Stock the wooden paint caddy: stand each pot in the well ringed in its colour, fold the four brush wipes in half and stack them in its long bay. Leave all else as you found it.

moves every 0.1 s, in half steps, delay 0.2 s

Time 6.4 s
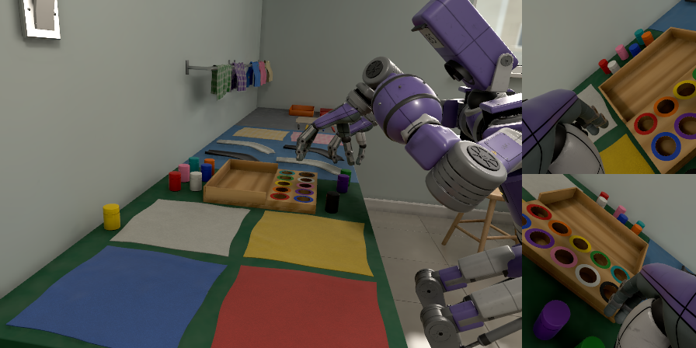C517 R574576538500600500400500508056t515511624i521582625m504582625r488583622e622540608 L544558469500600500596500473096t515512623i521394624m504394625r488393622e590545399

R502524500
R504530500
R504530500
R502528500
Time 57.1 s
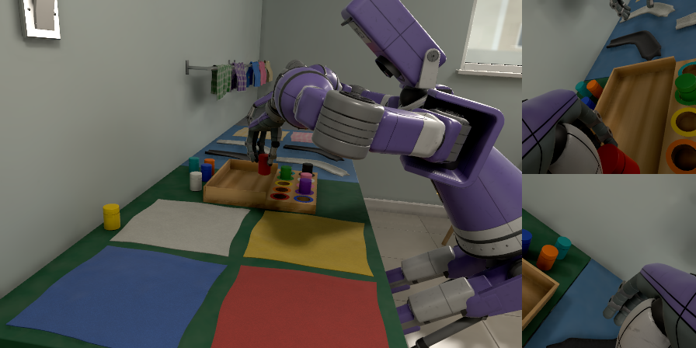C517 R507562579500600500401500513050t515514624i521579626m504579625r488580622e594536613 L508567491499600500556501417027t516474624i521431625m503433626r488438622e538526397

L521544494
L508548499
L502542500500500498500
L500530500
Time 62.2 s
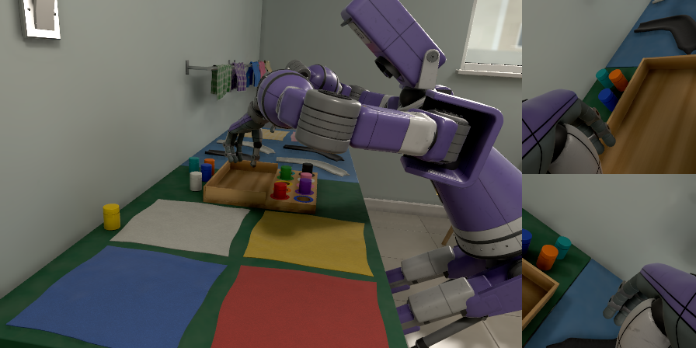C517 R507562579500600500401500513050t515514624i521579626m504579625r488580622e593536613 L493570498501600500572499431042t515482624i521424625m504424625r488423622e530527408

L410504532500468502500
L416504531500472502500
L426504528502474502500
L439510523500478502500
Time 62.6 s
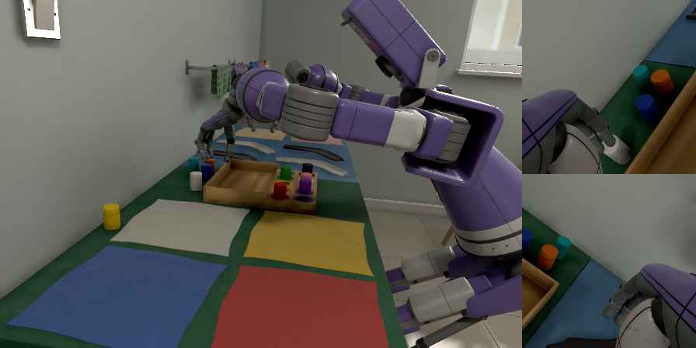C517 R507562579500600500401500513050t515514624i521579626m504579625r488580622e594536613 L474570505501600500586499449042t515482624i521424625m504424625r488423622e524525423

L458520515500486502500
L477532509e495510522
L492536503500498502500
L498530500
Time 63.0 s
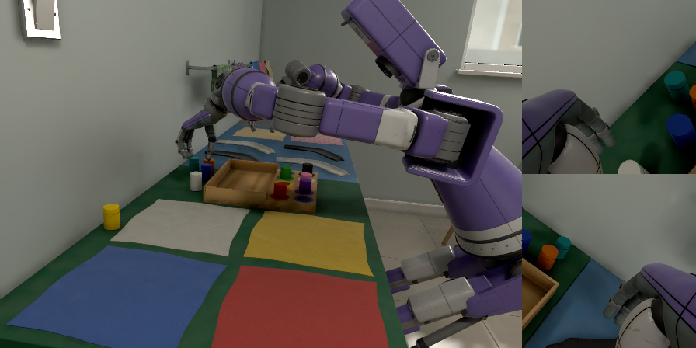C517 R507562579500600500401500513050t515514624i521579626m504579625r488580622e594536613 L461572510501600500593499462042t515482624i521424625m504424625r488423622e521527435

L500518500
hold
L500500500
hold
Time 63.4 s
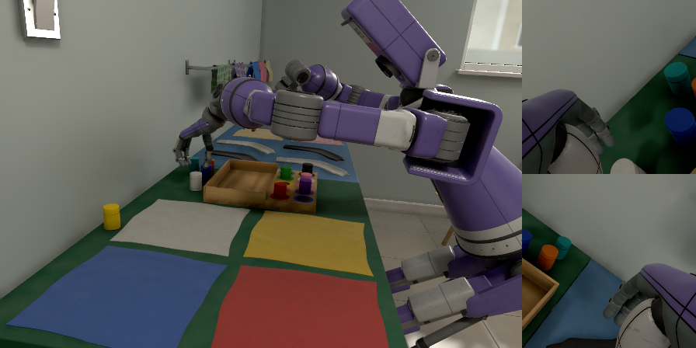C517 R507562579500600500401500513050t515514624i521579626m504579625r488580622e594536613 L460578510500600500593500463042t515482624i521424625m504424625r488423622e521529436

L500502500
L500508500
L500516500
L500522500
L500524500
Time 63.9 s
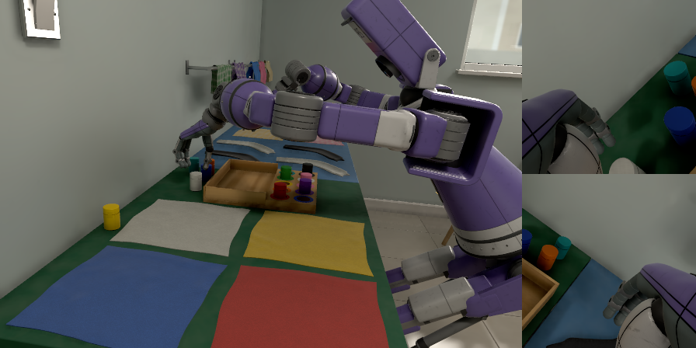C517 R507562579500600500401500513050t515514624i521579626m504579625r488580622e594536613 L460579510500600500593500463042t515482624i521424625m504424625r488423622e521529436

L500524500
L500520500
L500518500
L500514500
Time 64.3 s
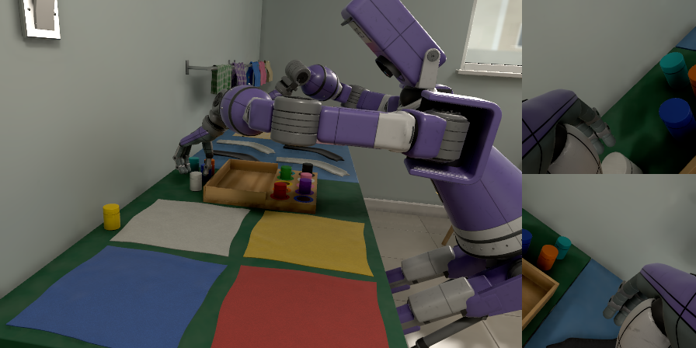C517 R507562579500600500401500513050t515514624i521579626m504579625r488580622e594536613 L460583510500600500593500463042t515482624i521424625m504424625r488423622e521532436

hold
hold
hold
Lt500494500i500505500m500505500r500506500
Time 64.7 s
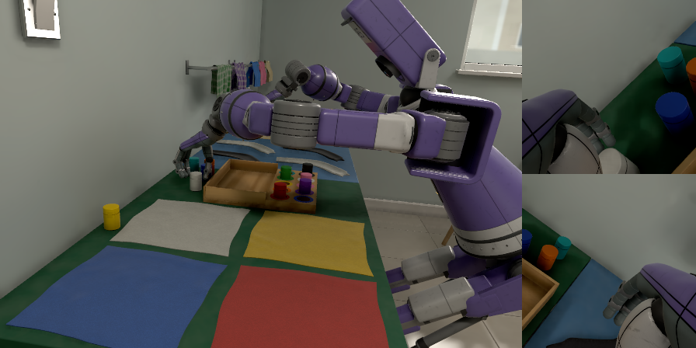C517 R507562579500600500401500513050t515514624i521579626m504579625r488580622e594536613 L460586510500600500593500463042t515482624i521424625m504424625r488423622e521533436

Lt500490500i500511500m500510500
Lt500496500i500502500m500501500r500505500
Li500501500m500501500r500502500
Lt500499500i500502500m500501500r500507500
Lt500493499i500506499m500504500r500505500
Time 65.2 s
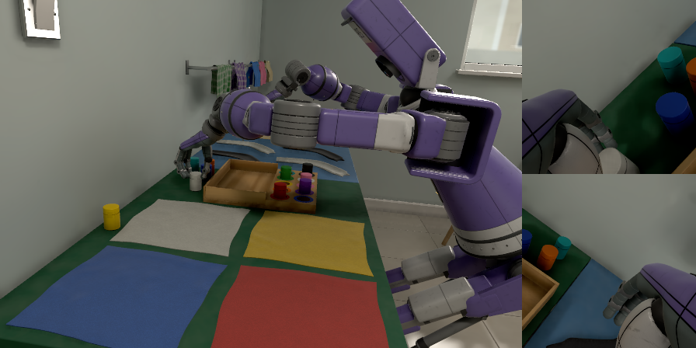C517 R507562579500600500401500513050t515514624i521579626m504579625r488580622e594536613 L460586510500600500593500463031t515476624i521430625m504429625r488429622e521533436

Lt501488497i500509498m500504499
Lt501486497i500508498m500504499r500502500
Li499509498m501505499r500503500
Li499509498
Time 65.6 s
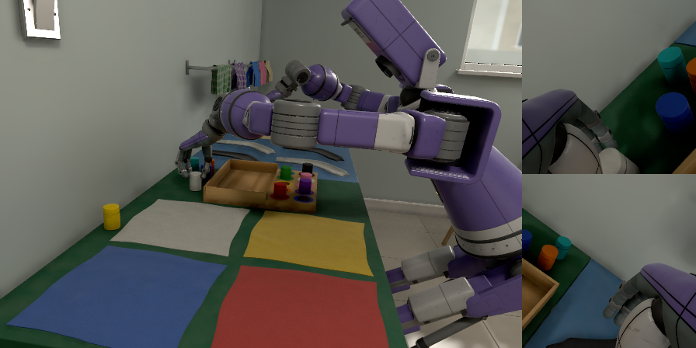C517 R507562579500600500401500513050t515514624i521579626m504579625r488580622e594536613 L460586510500600500593500463027t515474624i521432625m504432625r488435622e521533436

hold
hold
L500482500
L500460500
L500436500e504464496
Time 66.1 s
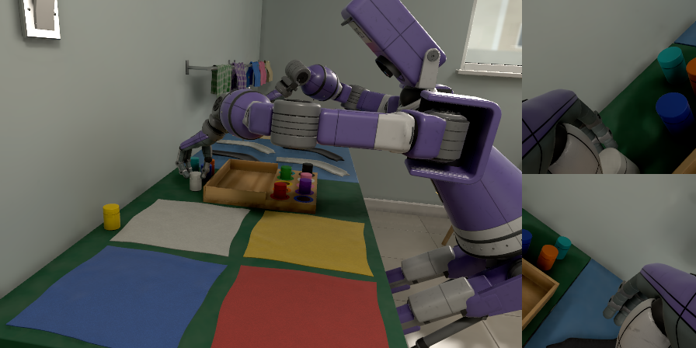C517 R507562579500600500401500513050t515514624i521579626m504579625r488580622e594536613 L460586510500600500593500463027t516474624i521432625m504432625r488437622e521533436

L502424500e504458502
L514418504500498500500e506460499
L529424507e506458499
L561454513500496500500
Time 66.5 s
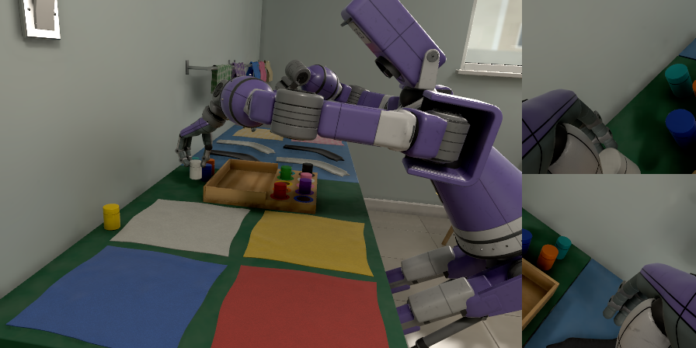C517 R507562579500600500401500513050t515514624i521579626m504579625r488580622e593536613 L460575510500600500593500463027t515474624i521432625m504432625r488437622e521528436

L587482518500492500500
L602496522500490500500
L606502524500490498500
L604502524500492498500e503482508
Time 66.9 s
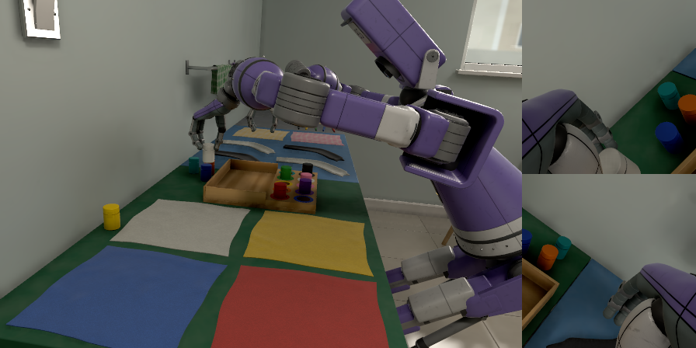C517 R507562579500600500401500513050t515514624i521579626m504579625r488580622e593536613 L471564513499600500594501466027t516474624i521432625m504432625r488437622e523521434

L606502524500492498500e504474517
L608502525498490500500
L610504527498490500500
L606502526500490498500
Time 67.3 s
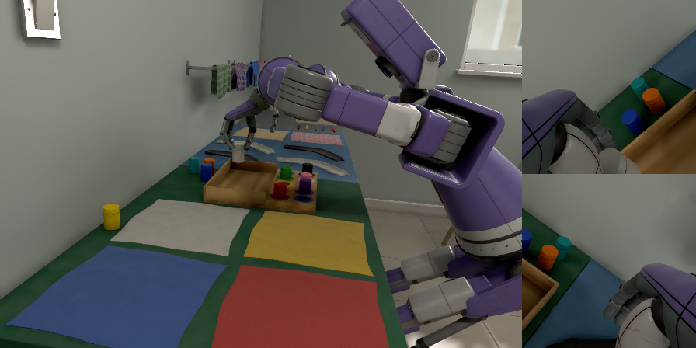C517 R507562579500600500401500513050t515514624i521579626m504579625r488580622e593536613 L492564517499600501596501472027t516474624i521432625m504432625r488437622e523517434

L606502524500492498500
L606502524500492498500e506476555
L604502524498490500500
L602502522498490500500
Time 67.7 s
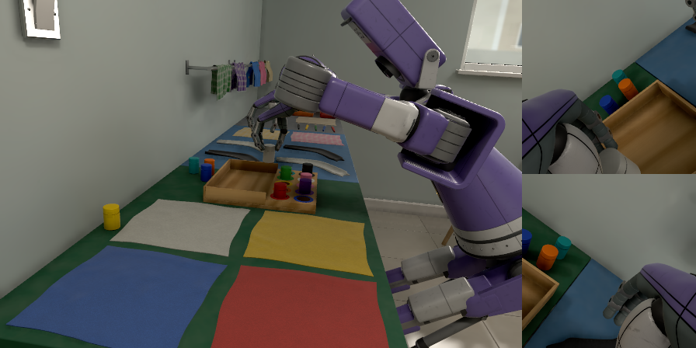C517 R507562579500600500401500513050t515514624i521579626m504579625r488580622e593536613 L515565523499600500598501479027t516474624i521432625m504432625r488437622e523514443

L594506521500492498500
L573518516500494498500
L547532511
L523544507e499514524
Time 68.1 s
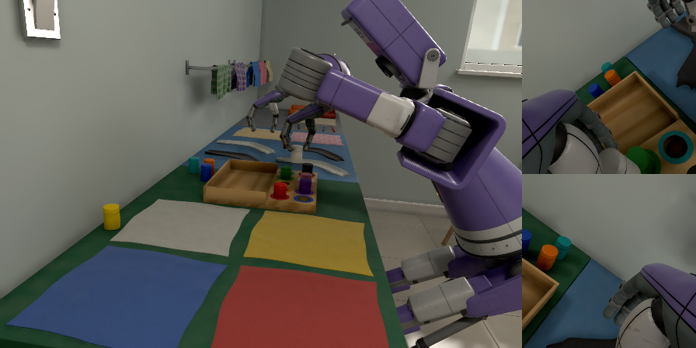C517 R507562579500600500401500513050t515514624i521579626m504579625r488580622e594536613 L535565527499600500599501485027t516474624i521432625m504432625r488437622e525510457

L510548503
L502542500
L500534500
L498518500
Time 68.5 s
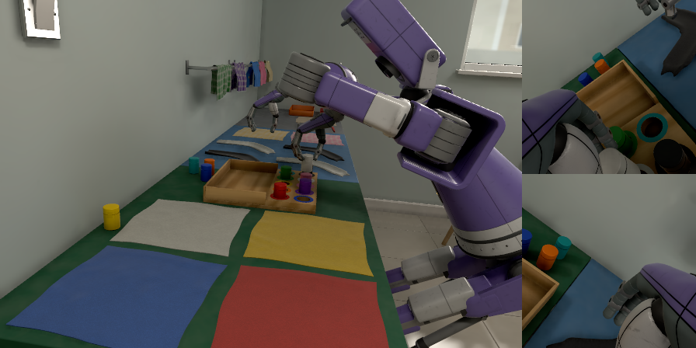C517 R507562579500600500401500513050t515514624i521579626m504579625r488580622e593536613 L542573529500600500599500487027t516474624i521432625m504432625r488437622e526513464

hold
hold
hold
L500502498
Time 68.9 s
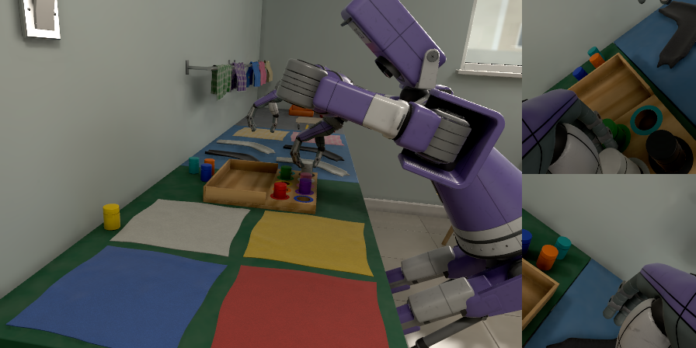C517 R507562579500600500401500513050t515514624i521579626m504579625r488580622e593536613 L542578529500600500599500487027t516474624i521432625m504432625r488437622e525516464

L502504498
L502506498
L500506500
L500508500
L500508500
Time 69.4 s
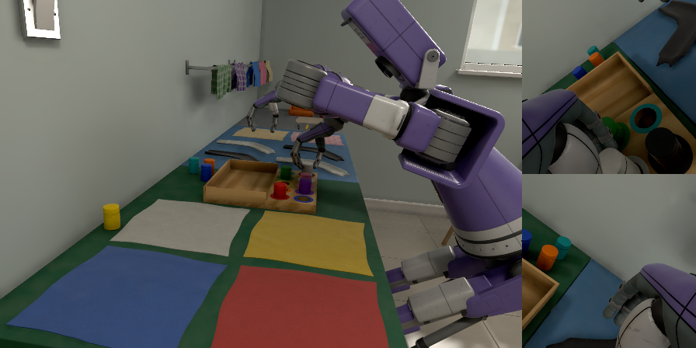C517 R507562579500600500401500513050t515514624i521579626m504579625r488580622e593536613 L542579528500600500599500487027t516474624i521432625m504432625r488437622e525516464

L500510500i500508498m500505498
L500510500
L500510500
L500510500
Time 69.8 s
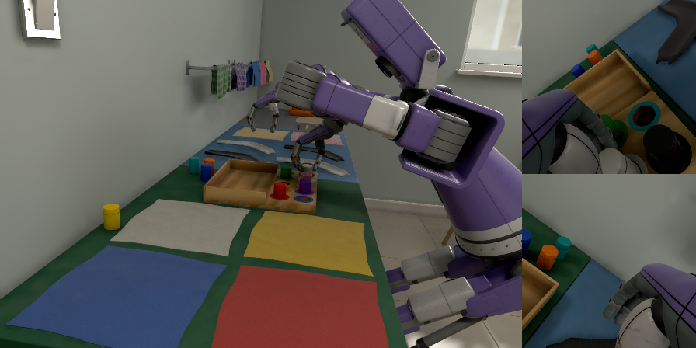C517 R507562579500600500401500513050t515514624i521579626m504579625r488580622e593536613 L542581528500600500599500487027t516474624i521432625m504432625r488437622e525517465

L500510500
L500510500
hold
hold
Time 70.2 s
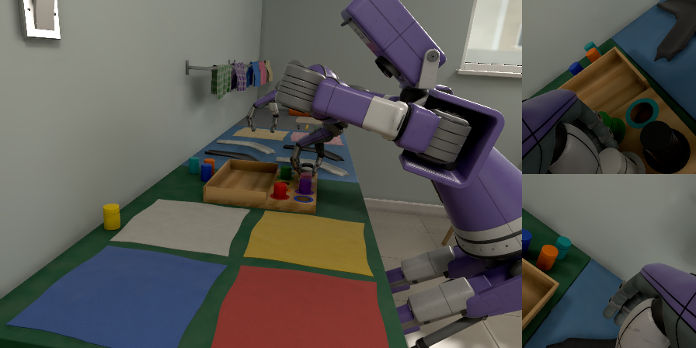C517 R507562579500600500401500513050t515514624i521579626m504579625r488580622e593536613 L542583528500600500599500487027t516474624i521432625m504432625r488437622e525519465

hold
L500502500t501493498i500504499m500502499
Lt500499500i500501500m500501500
Lt500501500i500499500m500499500r500499500
Lt500502500i500498500m500498500r500498500
Lt500502500i500498500m500497500r500497500
Lt500502500i500497500m500497500r500496500
Lt500504500i500496500m500497500r500492500
Lr500491500
